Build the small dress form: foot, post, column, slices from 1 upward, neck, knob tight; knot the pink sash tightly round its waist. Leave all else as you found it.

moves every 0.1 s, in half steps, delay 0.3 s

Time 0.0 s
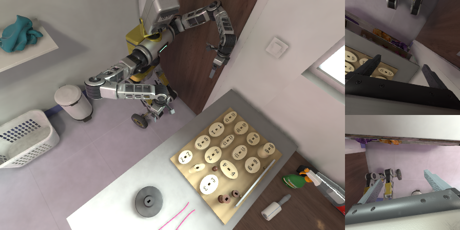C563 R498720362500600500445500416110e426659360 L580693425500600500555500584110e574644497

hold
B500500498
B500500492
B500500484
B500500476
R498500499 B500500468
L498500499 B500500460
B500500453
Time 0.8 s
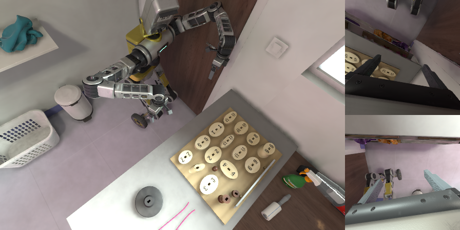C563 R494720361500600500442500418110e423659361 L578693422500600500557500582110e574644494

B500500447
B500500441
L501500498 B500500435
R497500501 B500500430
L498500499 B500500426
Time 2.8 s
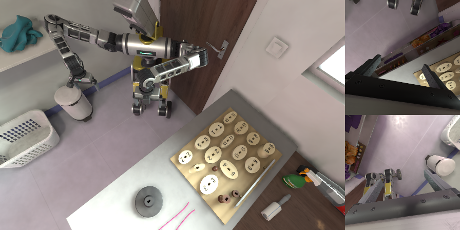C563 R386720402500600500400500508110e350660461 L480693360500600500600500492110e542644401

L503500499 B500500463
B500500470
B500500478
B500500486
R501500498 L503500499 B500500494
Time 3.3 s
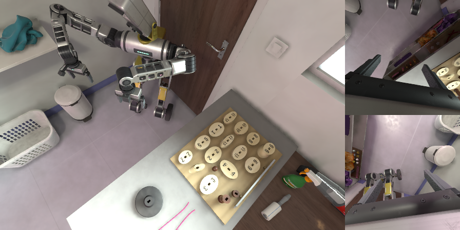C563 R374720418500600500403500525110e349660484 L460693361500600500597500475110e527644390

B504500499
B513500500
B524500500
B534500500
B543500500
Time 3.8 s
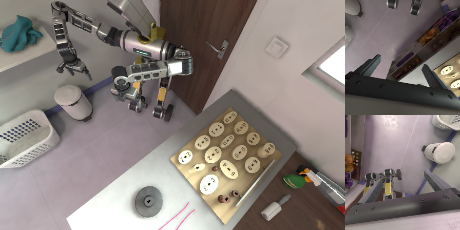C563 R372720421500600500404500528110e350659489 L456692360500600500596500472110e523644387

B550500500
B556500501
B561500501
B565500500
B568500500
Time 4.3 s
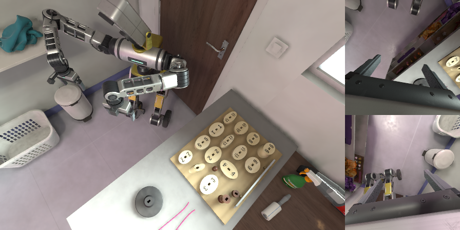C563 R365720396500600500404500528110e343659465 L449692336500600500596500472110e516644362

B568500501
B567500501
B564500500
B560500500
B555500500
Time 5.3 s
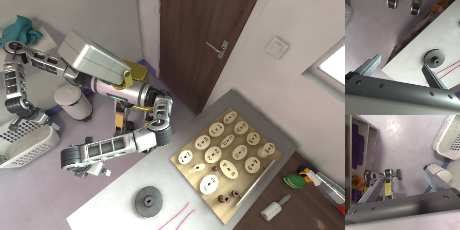C563 R347720334500600500404500528110e324659402 L431693274500600500596500472110e498644300

B503500496
B500500487
B500500474
L497500501 B500500460
R499500502 B500500447
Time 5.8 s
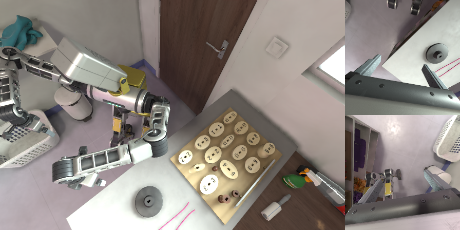C563 R344720330500600500404500530110e323659398 L428693269500600500596500471110e495644294

B500500438
R499500502 L497500501 B501500431
B501500427
B500500426
B500500428
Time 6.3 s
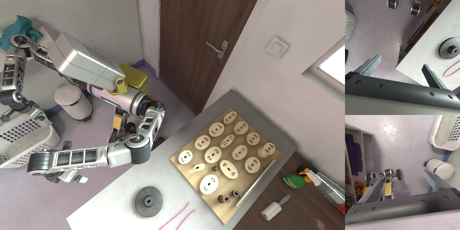C563 R337720349500600500411500546110e326659417 L408692274500600500589500454110e481644288

B500500432
B500500439
B500500449
B500500461
R501500498 L501500498 B500500474
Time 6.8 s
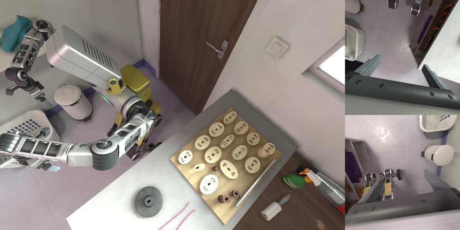C563 R331720380500600500427500568110e340660449 L380693289500600500574500432110e453644283

B500500488
R499500497 L504500497 B495500498
B485500501
B472500501
B461500500
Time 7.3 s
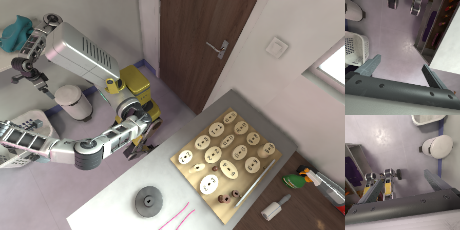C563 R332720392500600500434500575110e350659462 L370693297500600500566500425110e441644283

B451500500
B443500500
B438500500
B436500500
B436500500
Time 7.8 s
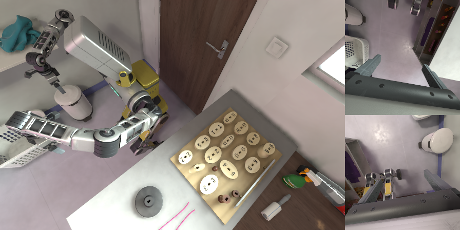C563 R346720404500600500434500575110e361659472 L385693309500600500566500425110e453644293

B439500500
B444500500
B451500500
B461500500
B472500500
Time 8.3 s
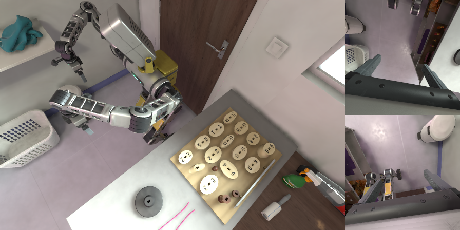C563 R374720429500600500434500575110e391659499 L413692334500600500566500425110e484644320

B484500500
hold
hold
hold
hold
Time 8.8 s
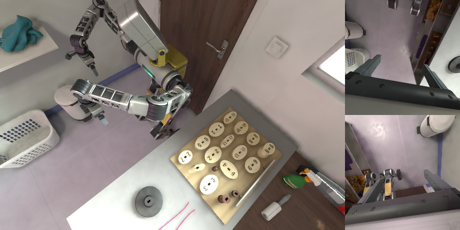C563 R384720438500600500434500575110e401659507 L423692343500600500566500425110e494644329

hold
hold
hold
hold
hold
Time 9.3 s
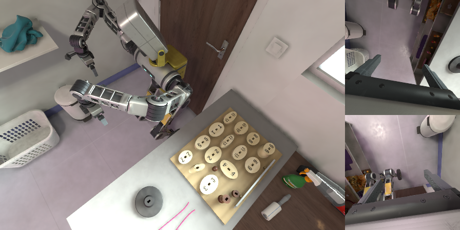C563 R384720437500600500434500575110e401659507 L423693342500600500566500425110e493644328

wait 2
L501500503502502501500
L502500505506502501500
L505500507511504501500
L506498510513506502500
L508498511514508503500e508520480
L509496514519508503500e511526474
L512494513522508505500e514528473
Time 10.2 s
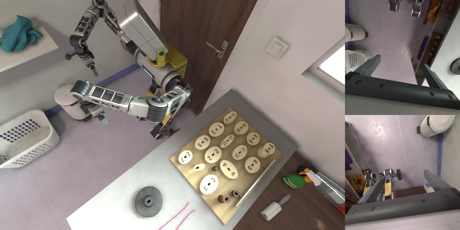C563 R384720437500600500434500575110e401659507 L424693343499600505564505423110e495646327

L515492514524510506500e519530472
L518488514528512507500e520534470
L520484510529512510500e525536468
L524480506530512511500e530540468
L528476503531514514500e533544467
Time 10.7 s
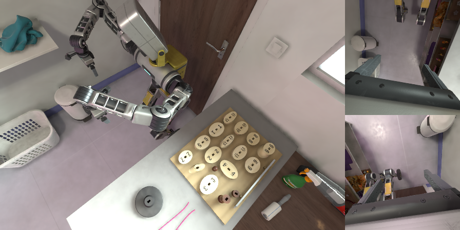C563 R384720437500600500434500575110e401659507 L427691347496597525557523421110e499654319

L532472499532514516500e539548468
L539468491533512519500e545550469
L544464484532510521500e549552471
L549462478530510524500e556550475
L557462473527508525500e560552479
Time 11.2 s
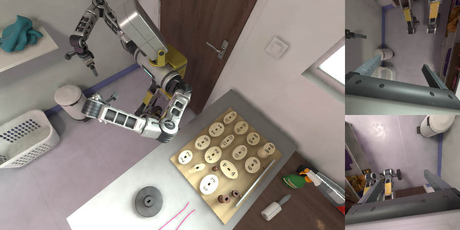C563 R384720437500600500434500575110e401659507 L433685348490586550544549425110e506663312

L564462468526508529500e565552484
L571462462522506532500e569552488
L579462460518504531500e573548494
L587464462515502532500e580542501
L592466464510500532500e584536507
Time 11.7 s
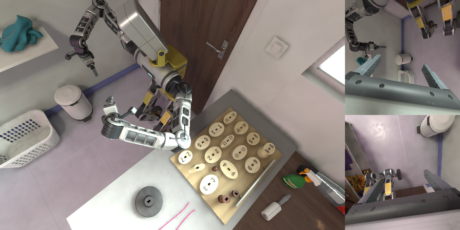C563 R384720437500600500434500575110e401659507 L450674340475563573520578440110e526680305

Re500498500 L599466470504498531500e587528515
Re500498500 L600470477498496530500e586522521
Re500498500 L596476488495498527500e583516527
L586486499495500518500e570510529
L566500507498504508500e556508526
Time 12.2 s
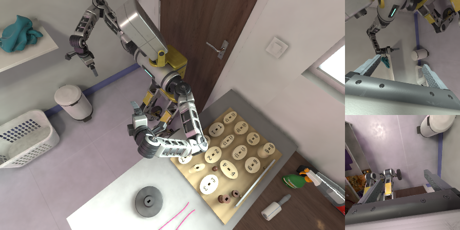C563 R384720437500600500434500575110e401659507 L475664331458546578495585447110e549689308

Re500500500 L547510513502506501500e539510520
L537514516504508497500e529508517
Re500498500 L534516517505508496500e528504516
L531514518504508493500e527502518
L528512519504508493500e521496515
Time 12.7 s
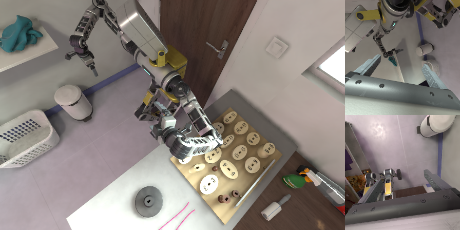C563 R384720437500600500434500575110e401659507 L493663332454542578484583446110e564691314

L527510523502510492500e520492515
L526510524502510492500e518488514
L522508527500512491500e516480513
Re499500502 L519506528500512491500e514480512
L518504527501514489500e512478508
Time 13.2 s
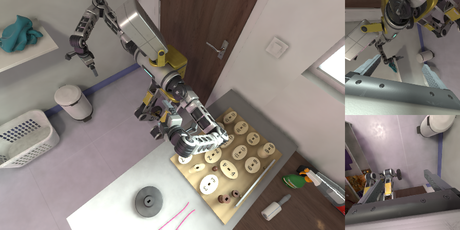C563 R384720437500600500434500575110e401659507 L500666336461542582485585450110e570690318

L517504529501514489500e508476506
Re500502500 L514502530501516489500e504474505
L512502529501516489500e503476504
L511504531502520487500e496470500
L510502530502520487500e494470499
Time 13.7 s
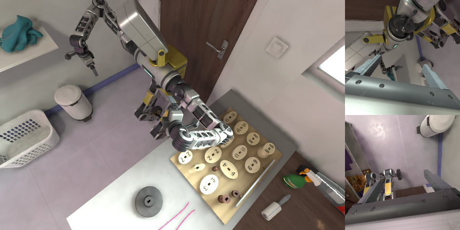C563 R384720437500600500434500575110e401659507 L506668345477545586487587452110e574684321

L509500527504520488500e491478495
L507500526503520490500e488478494
L506502523505520491500e486482493
L506500523505520491500e486482493
L507498522505520491500e484484492
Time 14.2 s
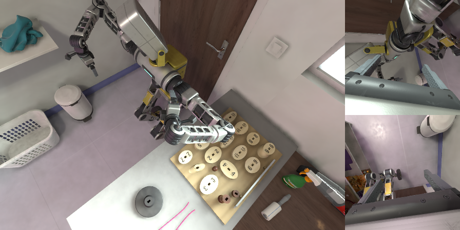C563 R384720437500600500434500575110e401659507 L509668352497544590488589456110e572677320

L506498519505518491500e482486491
L506500519506518492500e482490491
L507500517508518493500e480492490
L506498514508518493500e480492490
L504498513505516494500e479494489
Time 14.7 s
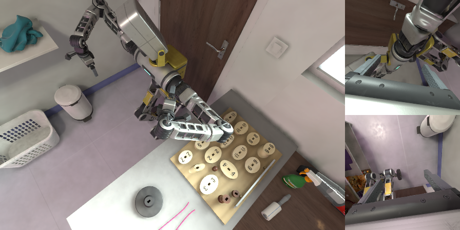C563 R384720437500600500434500575110e401659507 L511668358517540590488592462110e567672318

L505498512505516496500e480496490
L506498510507514495500e484498492
L504498509507514495500e485502490
L505500507506512496500e484502492
L504500506505510498500e488502494
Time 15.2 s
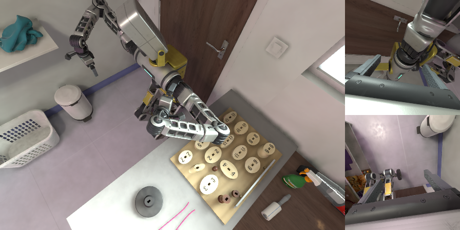C563 R384720437500600500434500575110e401659507 L512668362534533588488594470110e562671315

L504498506505510498500
L504498505505508498500
L504498502504506497500
L504500502504506497500e494506495
L501500503
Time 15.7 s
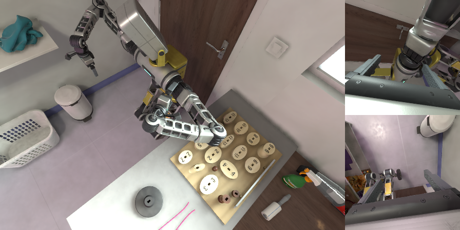C563 R384720437500600500434500575110e401660507 L513667364543527586488596476110e559671314

hold
hold
hold
hold
hold
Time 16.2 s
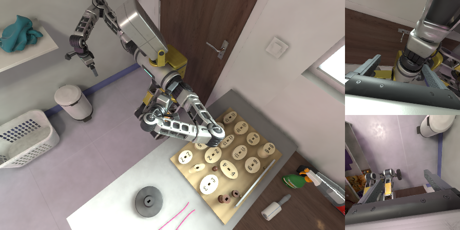C563 R384720437500600500434500575110e401659507 L514667364547524585488597479110e558672313

hold
L500498500497498501500
L500498500496496500500
L502498501494496499500
L502498501493496501500
L499496502493494501500e506492505
L499496502493492501500
L501496503493492501500
L502496501491490500500e513494509
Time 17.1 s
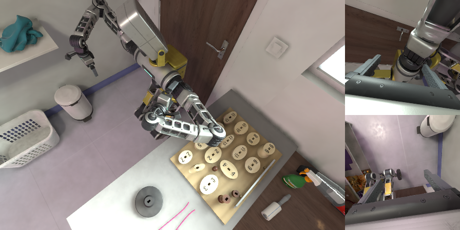C563 R384720437500600500434500575110e401659507 L514666365544529585489596473110e559671314

L500496500488490501500
L499494502488490501500
L501494503490488502500e515494510
L502494501489486503500
L502492501487486503500e519496512
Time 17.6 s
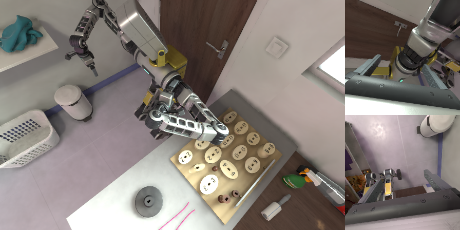C563 R384720437500600500434500575110e401660507 L514665365536537586491593464110e562670315

L502492501488486501500e519496512
L502492501489484503500e519500512
L502492501489484503500e519500512
L504490502489482503500e516500513
L504490502489482503500e519504512
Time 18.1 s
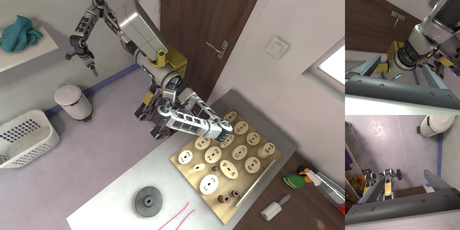C563 R384720437500600500434500575110e401660507 L514663365526546585494589454110e566669318

L504490500490482506500e519506512
L505488498490482506500e519506512
L504488500490480506500e517508511
L504488500493480505500e515510510
L506486501495480506500e515512510
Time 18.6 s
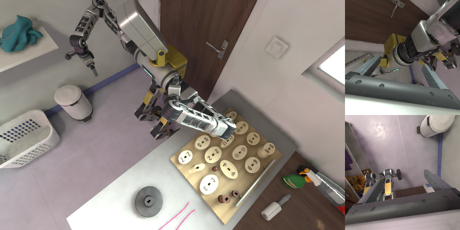C563 R384720437500600500434500575110e401659507 L515661366510555583499584445110e571669321

L506486501494480508500e513512509
L506486501494482508500e512514506
L507484499495482509500e511514505
L509484500495482509500e511516505
L510484503497482510500e509516505
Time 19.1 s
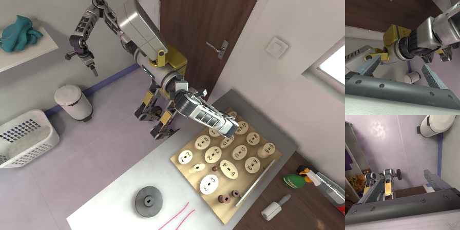C563 R384720437500600500434500575110e401660507 L517657366489561578505579439110e576673324

L510484503497482510500e508520502
L510482503497482510500e504516500
L510482503500484509500e503516499
L512482504500486509500e502518496
L512482504501486512500e500512496
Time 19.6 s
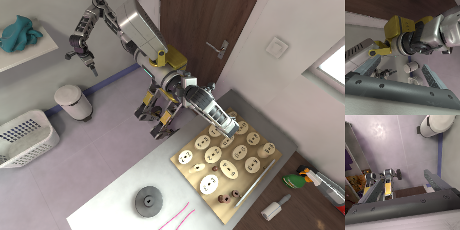C563 R384720437500600500434500575110e401659507 L519653366470562572509577437110e578678325

L512482506501486512500e498512495
L516482513503488511500
L523482530508494511500
L533488546511502510500e441530454
L543496551514508507500e424530443
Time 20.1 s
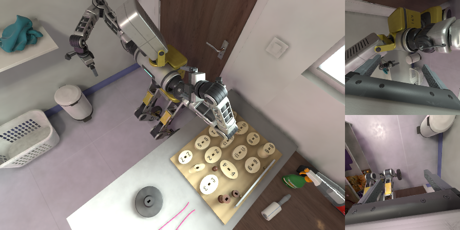C563 R384720437500600500434500575110e401659507 L523648367454558568510579439110e576682323

L550502548517512506500e410526447
L555508542518514505500e407520454
L558516536517516502500e401512461
L559522530516516499500e402506468
L557524520514520498500e401504474
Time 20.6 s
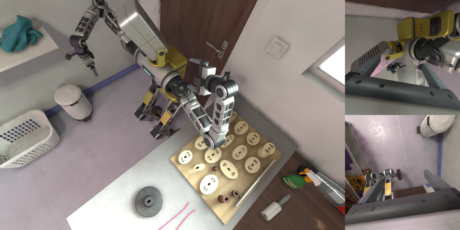C563 R384720437500600500434500575110e401660507 L532646378452547574502585448110e561688313

L553524507513526497500e399502482
L542520492509532496500e395500489
L534516482507536495500e398502497
L530514477505536494500e405500505
L527512473503536495500e407498511
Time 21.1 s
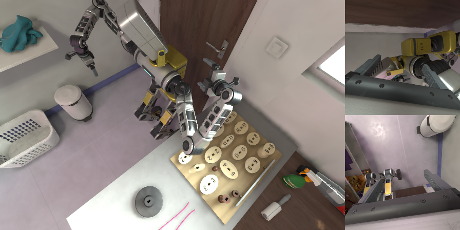C563 R384720437500600500434500575110e401659507 L547651385466535587494592461110e535689305

L524514472500536496500e410494517
L519514472501534494500e417496522
L517514471501532494500e417496527
L516514468498530495500e422492530
L514514469498530495500e429492533
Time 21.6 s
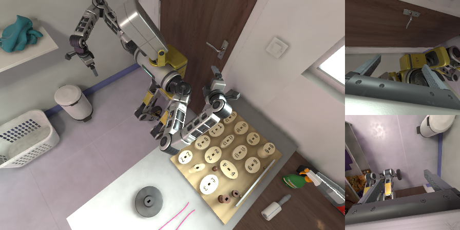C563 R384720437500600500434500575110e401659507 L555655378499532595487594468110e509689307

L511512470498528495500e435494534
L507512470496526494500e442496533
L504512471496526495500e445494537
L503512472496524495500e450494537
L500510473496522495500e454494537
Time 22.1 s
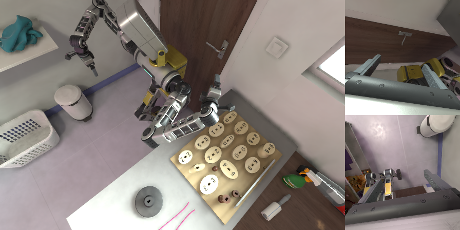C563 R384720437500600500434500575110e401659507 L559659370527532591484595472110e489688315

L499510475496520495500e458492537
L498508477496518495500e465494534
L498508479496518498500e470494532
L498508479496516498500e470494532
L496506482496514498500e476494528
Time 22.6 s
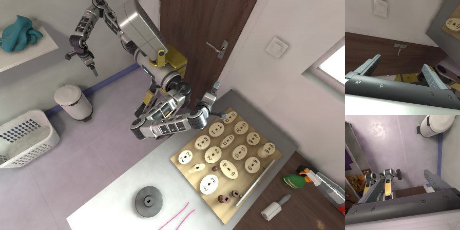C563 R384720437500600500434500575110e401659507 L560662362549533580482594472110e474686327

L497504485496512498500e478498525
L497504487497510496500e481496524
L498504490496508498500
L497504492498506499500
L496502494498504499500
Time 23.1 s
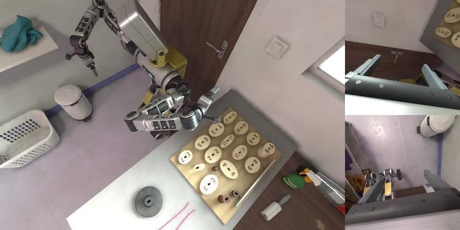C563 R384720437500600500434500575110e401660507 L559664357559535573480594471110e469685333

L498502495500504500500
L499500497500502500500
L500500500
hold
hold
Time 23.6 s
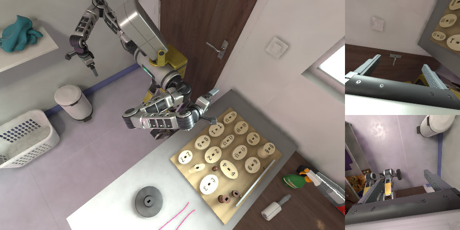C563 R384720437500600500434500575110e401659507 L558664355564535568480594471110e466685337

L503502499499500502500
L506504496497502505500
L516510490493506510500
L528518485486512515500
L539526477481516519500
L545534469476520526500
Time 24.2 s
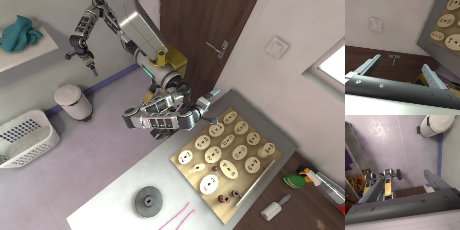C563 R384720437500600500434500575110e401659507 L560665354564539566476592469110e467682336

L551540458471522530500e528426490
L552542450466524532500e537420490
L552542441459526531500e542414497
L551542436456528529500e547410504
L546538432452526527500e554410508
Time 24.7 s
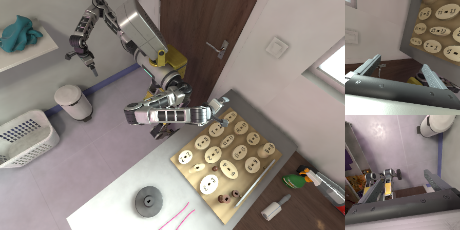C563 R384720437500600500434500575110e401659507 L571674346561565545451576457110e471668334

L544534428451522526500e561412513
L540528431451520522500e565420518
L536520433452516520500e566428520
L534514439455512517500
L529510448460508513500
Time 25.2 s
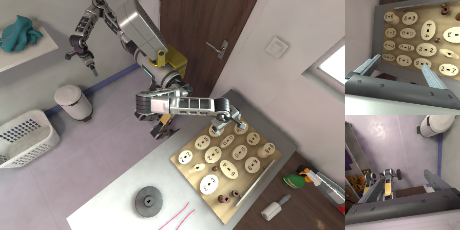C563 R384720437500600500434500575110e401659507 L584685326544590495423535446110e489641336

L525506456465506511500
L520504465470504510500
L515504474478502507500
L507502486487500503500
L503498495
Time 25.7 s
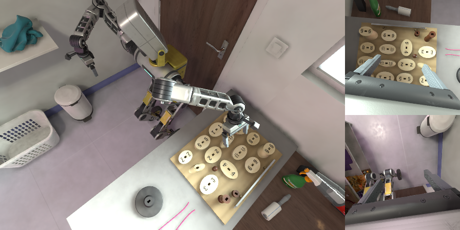C563 R384720437500600500434500575110e401659507 L591687313531587463417506445110e502629340

L501498498
hold
hold
L513520488513512502500
L529540474525524504500
L543558464534534504500
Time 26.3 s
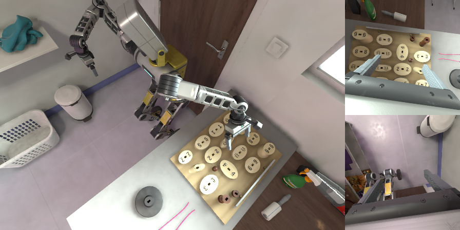C563 R384720437500600500434500575110e401659507 L593687311529585456416500445110e507626342

L551566458541540503500
L555568459544544498500
L556566457541544494500
L552558459537540490500
L550552465534538486493
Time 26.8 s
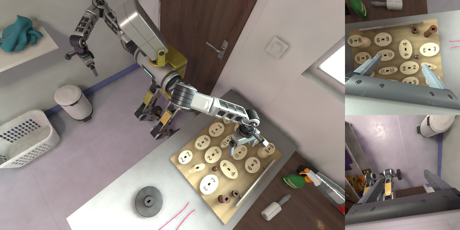C563 R384720438500600500434500575110e401659507 L603701302517595476405510472110e527633329

L550550465531538482500
L553552462531540480475
L557554459531542475500
L560556457528544472468
L561554455525546468500
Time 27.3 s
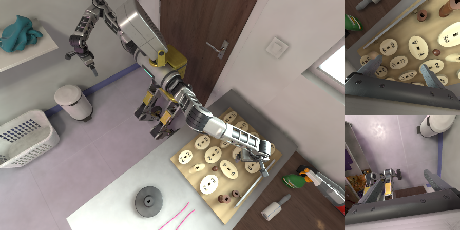C563 R384720437500600500434500575110e401659507 L616715293523597500403523511103e537645318

L559552454524546467473
L551544457518542469500
L542536466513534475500
L523518481507520486500
hold
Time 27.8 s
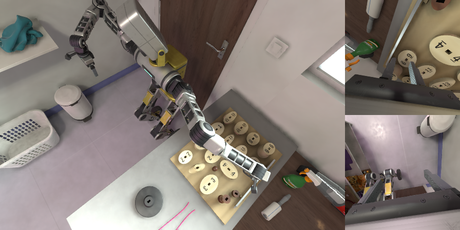C563 R384720437500600500434500575110e401659507 L633731280552585509429538559026e544667309

hold
L498500499
L501504498
L505524494
L509544487
